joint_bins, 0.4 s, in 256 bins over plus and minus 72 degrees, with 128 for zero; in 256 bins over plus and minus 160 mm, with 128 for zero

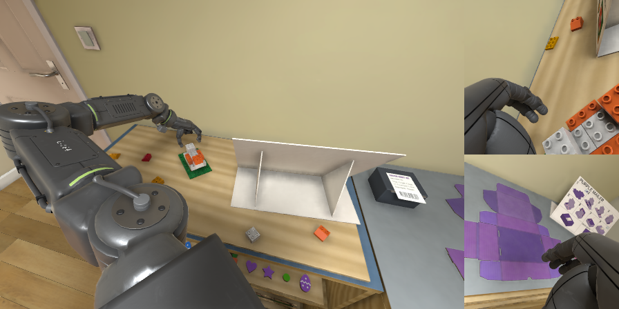R joints -11 123 19 108 103 -53 32, 503 -348 337, 0 0 -100, 100 0 0, 81, tips 13 -10 103, 18 89 104, 3 90 105, -11 90 102, -24 88 86. L joints 76 115 -95 86 131 -45 -53, 295 639 117, 3 -3 -100, -100 9 -3, 58, tips 12 -4 104, 20 -74 106, 5 -75 105, -8 -34 51, -18 -34 47. Torso joints 674. Base. Head 55 42. Camera 100 70 571, 43 61 -67, 82 -58 0

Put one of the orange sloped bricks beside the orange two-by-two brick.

128 128 128 128 128 128 128 255 128 128 128 128 128 128 128 128 128 128 128 128 128 128 128 120 131 160 141 120 109 151 202 128 127 129 128 128 128 128 128 128 128 128 130 128 128 128 128 128 128 128 128 128
